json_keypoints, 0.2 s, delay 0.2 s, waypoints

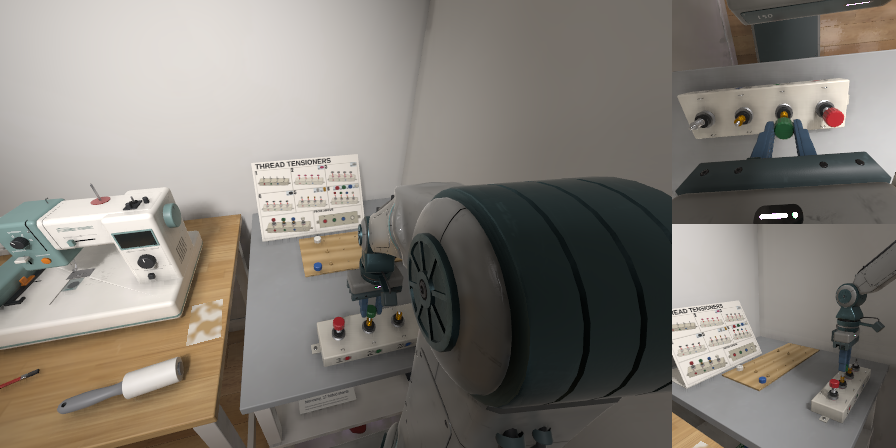R 360 -46 118, 0 0 -100, 3 100 0, 27. Base. Camera 9 128 633, 79 -20 -57, -25 -97 0
{"arm": {"points": [360.1, -46.1, 238.3, 359.3, -69.6, 118.3, 360.5, -23.0, 118.2]}, "base": [0.0, 0.0, 0.000]}

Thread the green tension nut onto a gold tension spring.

{"arm": {"points": [359.3, -46.8, 226.3, 359.6, -56.3, 106.2, 360.2, -36.3, 106.3]}, "base": [0.1, 0.0, 0.000]}
